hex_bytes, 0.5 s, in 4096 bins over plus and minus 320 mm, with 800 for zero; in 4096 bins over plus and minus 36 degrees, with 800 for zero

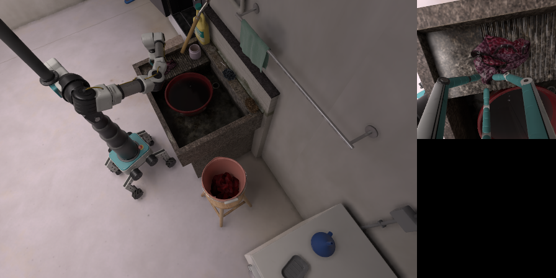R -472 1409 1240, 2 100 2, 98 -1 -21, 34, tips 0 -24 200, 20 12 199, -20 12 199. Base. Camera 2230, -8 90 42, 100 9 0

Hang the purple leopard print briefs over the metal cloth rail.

7FF800818800800800CC9800800800800800800800800800800800800
